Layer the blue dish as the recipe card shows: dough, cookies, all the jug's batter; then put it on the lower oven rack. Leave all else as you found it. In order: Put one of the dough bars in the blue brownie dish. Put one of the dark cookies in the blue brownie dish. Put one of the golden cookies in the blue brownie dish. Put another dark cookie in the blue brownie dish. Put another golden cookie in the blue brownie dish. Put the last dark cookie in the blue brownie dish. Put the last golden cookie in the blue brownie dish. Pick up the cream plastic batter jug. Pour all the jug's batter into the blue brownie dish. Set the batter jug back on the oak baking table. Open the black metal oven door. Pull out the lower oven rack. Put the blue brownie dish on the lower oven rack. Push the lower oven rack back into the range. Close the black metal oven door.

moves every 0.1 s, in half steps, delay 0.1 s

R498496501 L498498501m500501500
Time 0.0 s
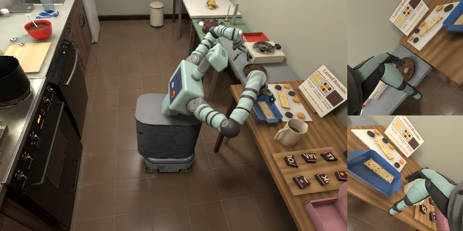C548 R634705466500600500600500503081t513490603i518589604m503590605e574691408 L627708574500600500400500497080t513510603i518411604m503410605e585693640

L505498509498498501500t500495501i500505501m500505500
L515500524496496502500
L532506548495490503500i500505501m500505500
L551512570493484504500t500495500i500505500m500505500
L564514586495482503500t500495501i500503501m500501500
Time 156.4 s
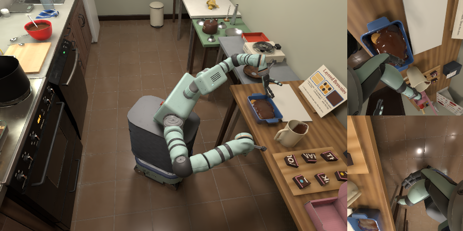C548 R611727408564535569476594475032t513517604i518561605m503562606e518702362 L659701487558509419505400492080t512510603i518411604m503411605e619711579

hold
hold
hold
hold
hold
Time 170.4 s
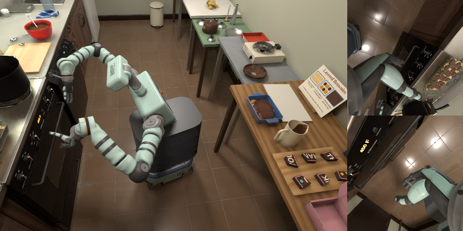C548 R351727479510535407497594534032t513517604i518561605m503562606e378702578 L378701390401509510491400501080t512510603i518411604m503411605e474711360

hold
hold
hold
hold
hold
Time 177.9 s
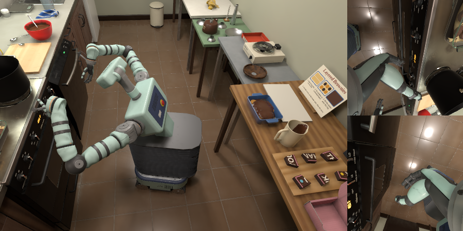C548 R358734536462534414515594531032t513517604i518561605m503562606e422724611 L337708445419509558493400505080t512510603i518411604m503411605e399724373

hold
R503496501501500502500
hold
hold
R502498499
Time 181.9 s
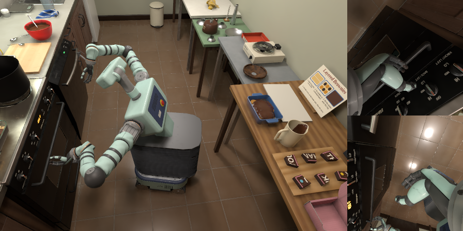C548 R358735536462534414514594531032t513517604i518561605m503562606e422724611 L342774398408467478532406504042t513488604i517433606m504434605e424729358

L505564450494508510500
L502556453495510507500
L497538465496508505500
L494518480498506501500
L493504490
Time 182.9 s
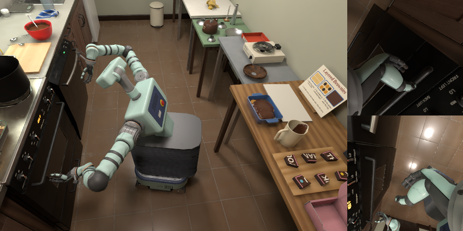C548 R357735536462534414514594531032t513517604i518561605m503562606e422724611 L341789386409460487540408505042t513488604i517433606m504433605e426734357

hold
L501496502
hold
hold
hold
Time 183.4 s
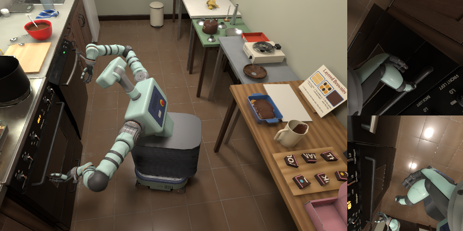C548 R357735536462534414514594531032t513517604i518561605m503562606e422724611 L341789386409460487540408505042t513488604i517433606m504433605e426734357

L496494502t500495500i500505500m500505500
L488490502
L478488505500498500500t500495500i500505500m500505500
L471484504t500492499i500506499m500502499
L465482503498498501500t500499500i500501500m500501500
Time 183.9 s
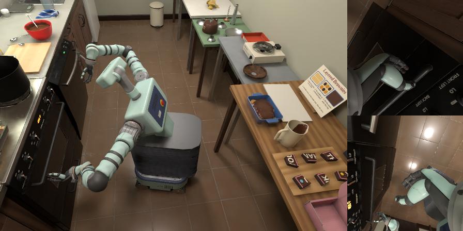C548 R357735536462534414514594531032t513517604i518561605m503562606e422724611 L337787387409460487540408506032t513483604i517439606m504439605e424735357

L465482503t500493499i500506499m500503500
L469482501t500502500i500499500m500500501
L472484499t500501500
L480488497m500499500
L490490498
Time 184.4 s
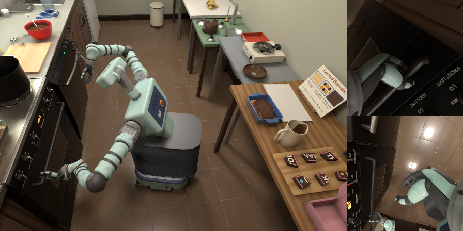C548 R357735536462534414514594531032t513517604i518561605m503562606e422724611 L328784387410460486540409507028t513481604i517441605m504439606e422738358

L497492499
hold
hold
Lt500497500i500502500m500503500
Lt500495500i500504500m500505500
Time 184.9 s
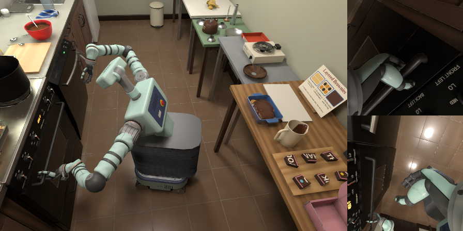C548 R357735536462534414514594531032t513517604i518561605m503562606e422724611 L326783386410460486540408507030t513482604i517440605m504439605e422738358

Li500504500m500505500
Lt500496500i500504500m500505500
Lt500496500i500504500m500505500
Li500504500m500505500
Lt500497500i500504500m500505500
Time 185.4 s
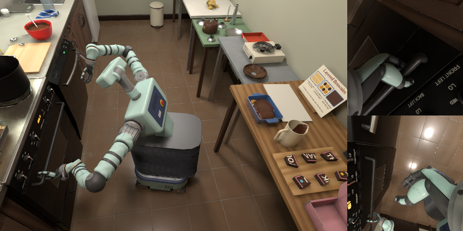C548 R357735536462534414514594531032t513517604i518561605m503562606e422724611 L326783386410460486540408507016t513476604i517446605m504447605e422738358

Lt500496500i500504500m500505500
Li500505500m500505500
Lt500496500i500505500m500505500
Lt500501500i500505500m500505500
Li500505500m500505500
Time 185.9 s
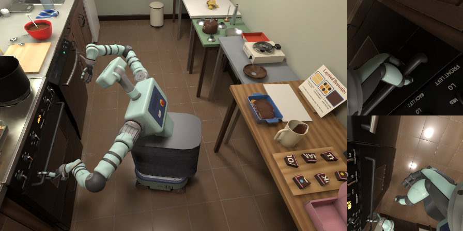C548 R358735536462534414514594531032t513517604i518561605m503562606e422724611 L327783386410460486540408507006t513472605i517453605m504455606e422738358

Li500505500
Lt501490498i500504498m500502499
Lt502478492i499511494m500505496
Lt504468484i499516489m500508494
Lt504469483i499516490m501508495
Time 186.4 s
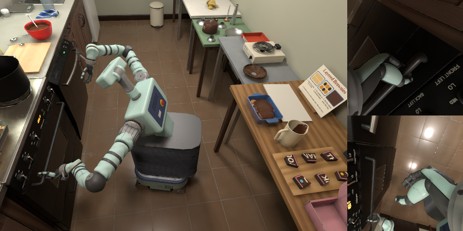C548 R358734536462534414514594531032t513517604i518561605m503562606e422724611 L327782387410460486540409507000t513467603i517460603m504461603e422738358

Lt503477489i499512494m501504498
Lt502486494i500506497m501500500
Lt501494498i500501500m501497502
L507506501501500502500t500502500i500495501m500495502
L513506502t500502500i500496501m500496502
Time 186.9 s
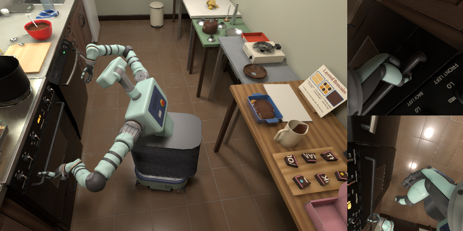C548 R358735537462534414514594531032t513517604i518561605m503562606e422724611 L327782386409460486540408507000t513467603i518459604m504461603e422738358

L522506502500500504500i500497501m500498501
L531506504499500507500t501486495i499506498m500503499
L541508505498500510500t503473487i499515492m500508495
L554514508498500510500t505467482i498521488m501511493
L579524512499500512500
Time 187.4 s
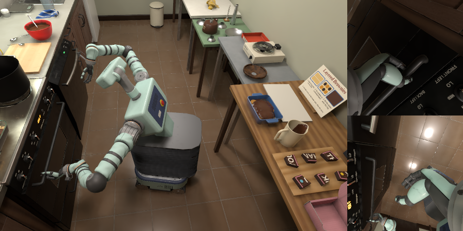C548 R357735536462534414514594531032t513517604i518561605m503562606e422724611 L332783387412454487545411508000t512470603i516456604m502458605e424738357

L597532516499500514500m503509494
L599540516499500514500t505468483i499519490m502508495e513540495
L595546513499500512500m502506497
L595552513500500509500
L595558513
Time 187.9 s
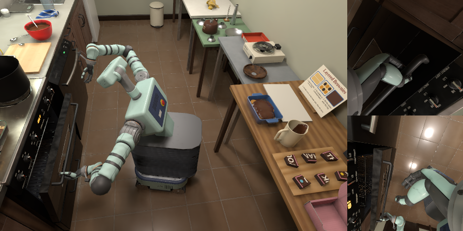C548 R358735537462534414514594531032t513517604i518561605m503562606e422724611 L357791391418444488555417509000t513469603i517460603m503463602e429746356

L590562511
L585566511
L581570512501498497500
L577574509501500493500
L573578509502500490500
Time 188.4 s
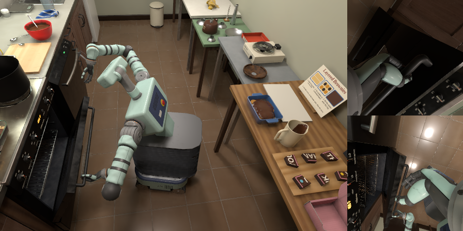C548 R358734537462534414514594531032t513517604i518561605m503562606e422724611 L381806395418444487555417509000t513469603i517461603m503465602e440761356

L568580509504498486500t503476489i499511494
L563582507503500485500t501492497i500503498m500500499e525550514
L561580508502500483500t501503500i500499500m500499500
L559576509502500483500t501507501i500496501m499495501
L558578508502500483500i500494502m499491502
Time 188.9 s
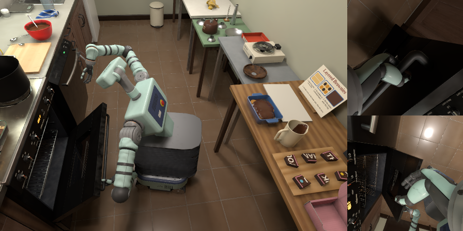C548 R357735536462535414514594531032t513517604i518561605m503562606e422724611 L399829398411457486542410507000t512468603i517460603m503463602e448775360

L554582508503500485500t500502502i500493502m499490503
L547586507503500485500i500494501m500491502
L541588505501500486500e510548531
L537588505502500487500m501497501
L532590505502500487500
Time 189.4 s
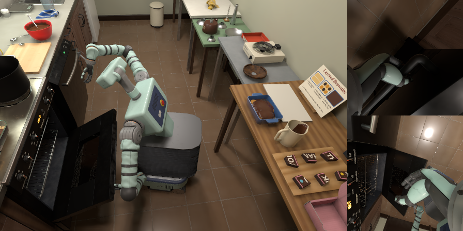C548 R358734536462534414514594531032t513517604i518561605m503562606e422724611 L412854400406469486531405505008t512472605i518452605m502451604e454788368

L527592504501498486500
L522594502501498486500
L517594502502500487500t500498499
L513588502502500487500i500499500e491548555
L507582501501500488500
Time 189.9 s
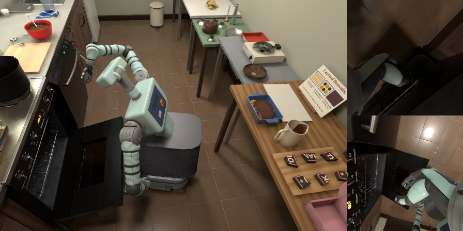C548 R358735536462534414514594531032t513517604i518561605m503562606e422724611 L418881401403480485520402503009t513472605i518451605m503450605e456802382

L504568498502498490500t500498500
L502556499502498490500t500497500
L500548500501500493500
L499540498502500495500
L499528498t501496499
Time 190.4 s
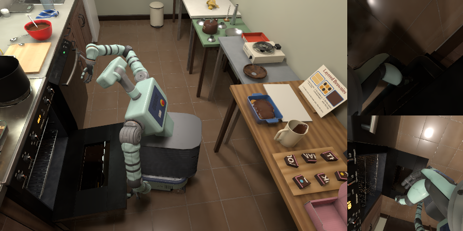C548 R358735537462534414514594531032t513517604i518561605m503562606e422724611 L419898401402486485513401502009t512473605i518450605m503450605e456811396

L497516499500498496500t501499499i500497500m500497500
L500508500t501505499i500492500m500491500
Lt500509499i500491500m500490500
Lt500508499
hold
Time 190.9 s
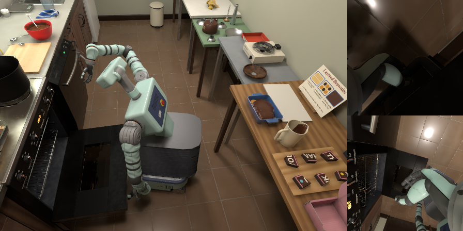C548 R357735536462534414514594531032t513517604i518561605m503562606e422724611 L418902401402489485511401502023t513478604i518443605m503442605e455812399

Lt500502500
Lt500500501
hold
hold
hold
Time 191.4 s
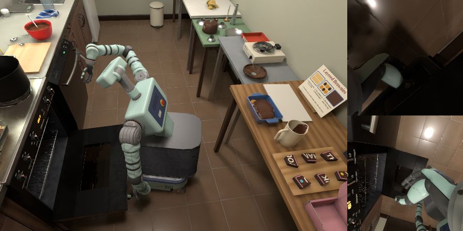C548 R358735536462534414514594531032t513517604i518561605m503562606e422724611 L418902401402489484511401502028t513481604i518441605m503440605e455812399

hold
L499500498
hold
hold
hold
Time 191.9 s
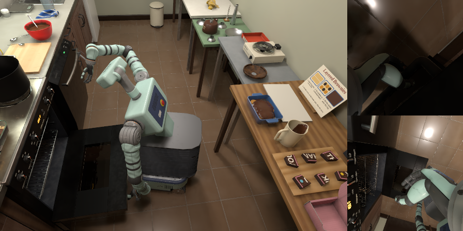C548 R358735536462534414514594531032t513517604i518561605m503562606e422724611 L418902401402489484511401502028t513481605i518441605m503440605e455812400

L513498500
L529496503
L548494506
L563494507
L574496508
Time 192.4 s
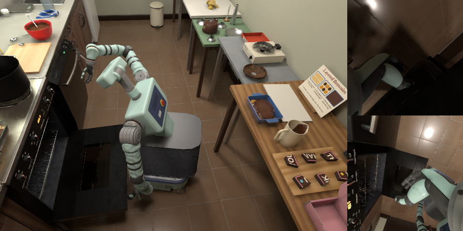C548 R358735536462534414514594531032t513517604i518561605m503562606e422724611 L426902401402489484511401502028t513481605i518441605m503440605e461812401

L576494507t500501500i500499500m500499500
L567478507
L553460506
L533436503501500497500e509460418
L514412501e496446398
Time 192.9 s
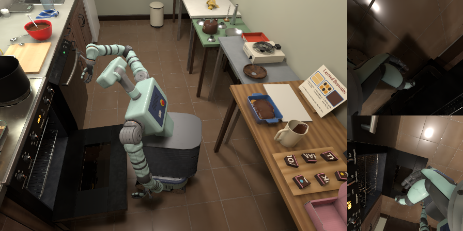C548 R358735537462534414514594531032t513517604i518561605m503562606e422724611 L444896404402490484510401502029t513482605i518440605m503439605e470807394

L499400498501502497500e489438402
L485398497501502497500
L460408494499502498500
L439420492499502498500
L420432490502502499500
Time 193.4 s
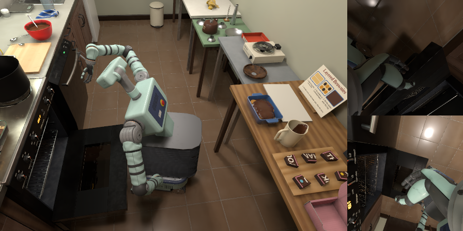C548 R358735536462534414514594531032t513517604i518561605m503562606e422724611 L439871402401495484505400501030t513482605i518440605m503439605e463790371

L409444491502500499500
L402458498499500498500e434468474
L397470502501502497500e431478485
L396478508501502497500e434482492
L394484509501500497500e436488498
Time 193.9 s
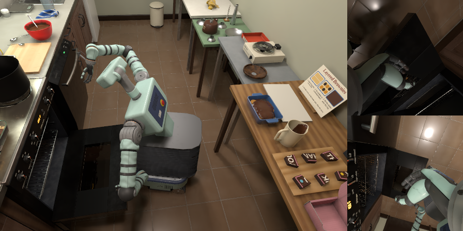C548 R357735536462534414514594531032t513517604i518561605m503562606e422724611 L412859402401499485501400500030t513482605i518440605m503439605e446782364

L394484509501500497500
L394484509500500496500
L395484511500500496500
L395486511503500496500
L394486509502500495500e437488513
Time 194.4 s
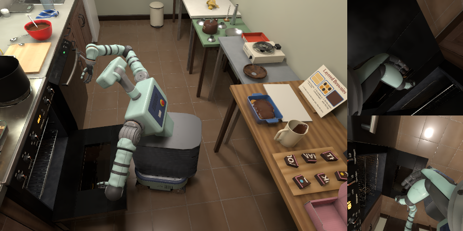C548 R357735536462534414514594531032t513517604i518561605m503562606e422724611 L382856404401502485498400500030t513482605i518440605m503439605e431778365

L394484509e436488516
L394484509500500496500e441490520
L395484511502500495500
L395484511502500495500
L396484510
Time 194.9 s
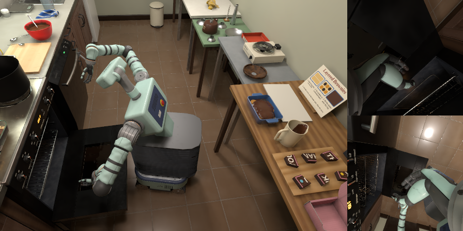C548 R357735536462534414514594531032t513517604i518561605m503562606e422724611 L352853407401507485493400499030t513482605i518440605m503439605e415775370

L396486508500500496500
L395490506502500495500
L396496501502500495500
L399504493500500496500
L403512488500500496500
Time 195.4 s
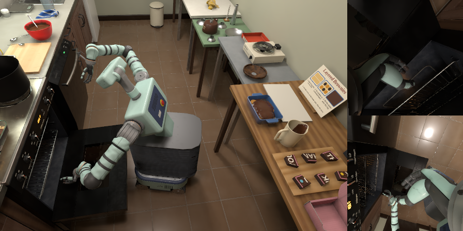C548 R357735536462534414514594531032t513517604i518561605m503562606e422724611 L322851408402511485489401498030t513482605i518440605m503439605e400775381

L412516488500500496500
L429512490500500496500
L450508490501500497500
L472502494
L490498498
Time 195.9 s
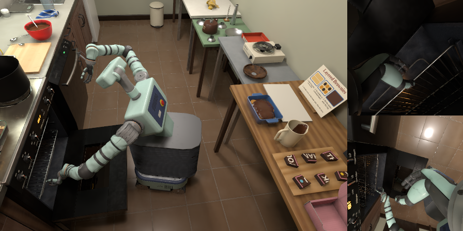C548 R357735536462534414514594531032t513517604i518561605m503562606e422724611 L301855405402514485486401498030t513482605i518440605m503439605e391777394

hold
hold
hold
hold
hold
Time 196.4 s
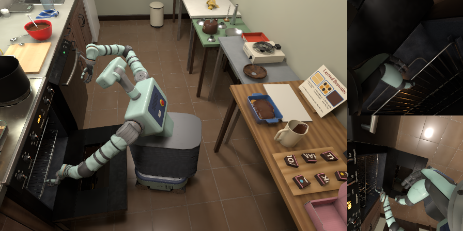C548 R357735536462534414514594531032t513517604i518561605m503562606e422724611 L300856405402514485486401498030t513482605i518440605m503439605e391777394

L504496500
hold
hold
hold
L499498498t500498500i500499500
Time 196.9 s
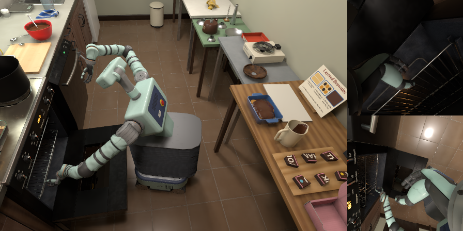C548 R357735536462534414514594531032t513517604i518561605m503562606e422724611 L300856405402514485486401498030t513482605i518440605m503439605e391777394

L492500498t501492499i500503500m500503500
L483500498t500498500i500501500m500502500
L476502497t500494499i500503500
L472502494t499503500i500500501
L473500496
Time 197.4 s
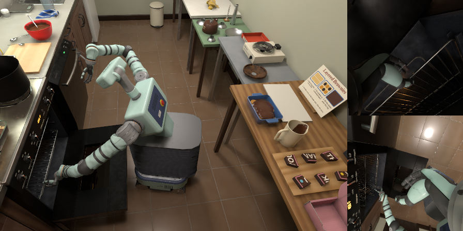C548 R357735536462534414514594531032t513517604i518561605m503562606e422724611 L295857404402514485486401498022t513477604i518442605m503441605e388779402

L481498499
L490496498
hold
hold
hold
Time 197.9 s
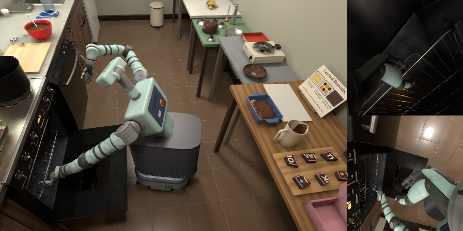C548 R357735536462534414514594531032t513517604i518561605m503562606e422724611 L290858403402514485486401498026t512480604i518441606m503441605e386780409

Lt500496500i500507499m500505500
hold
Lt500496500i500507499m500505500
Lt500501500i500505500m500505500
L507494501i500504500m500505500
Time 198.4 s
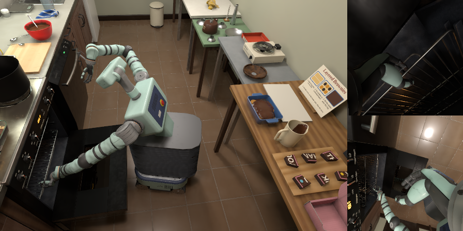C548 R358735537462534414514594531032t513517604i518561605m503562606e422724611 L290858403402514485486401498018t512478604i518448605m503446605e386780409

Li500504500m500505500
Li500505500m500505500
Lm500505500
Li500505500m500506500
Lt500498500i500503500m500502500
